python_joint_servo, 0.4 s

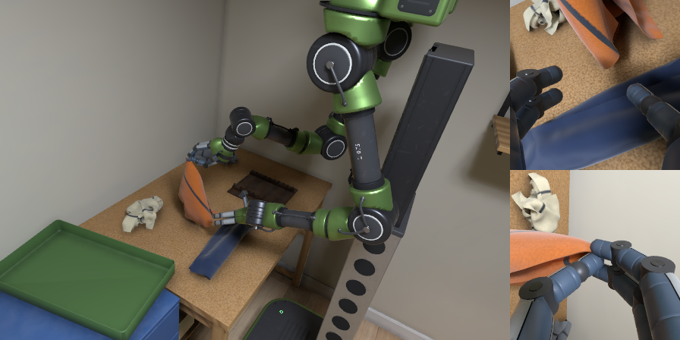R joints -47 9 101 -10 -93 27, 525 143 327, 83 26 -50, 47 16 87, 0, tips 0 0 144, 12 4 146, -12 1 146. L joints -3 -33 102 52 -49 18, 373 140 134, 81 -5 -59, -30 -90 -33, 60, tips 0 39 146, 12 -38 146, -12 -38 146. Torso joints 838. Base. Camera -105 959 939, 36 -77 -52, -86 -49 13
right.servo_j([-0.822, 0.156, 1.771, -0.174, -1.617, 0.474])
right.gripper.move(0.000)
right.move_thumb(0.000, 0.000, 0.144)
right.move_index(0.012, 0.004, 0.146)
right.move_middle(-0.012, 0.001, 0.146)
left.servo_j([-0.048, -0.578, 1.788, 0.915, -0.850, 0.319])
left.gripper.move(0.060)
left.move_thumb(0.000, 0.039, 0.146)
left.move_index(0.012, -0.038, 0.146)
left.move_middle(-0.012, -0.038, 0.146)
torso.move(0.838)
base.move(0.000, 0.000, 0.000)

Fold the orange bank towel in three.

right.servo_j([-0.851, 0.233, 1.671, -0.162, -1.593, 0.478])
right.move_thumb(0.000, 0.019, 0.131)
right.move_index(0.012, -0.011, 0.138)
right.move_middle(-0.012, -0.016, 0.136)
left.servo_j([-0.111, -0.585, 1.778, 0.951, -0.738, 0.426])
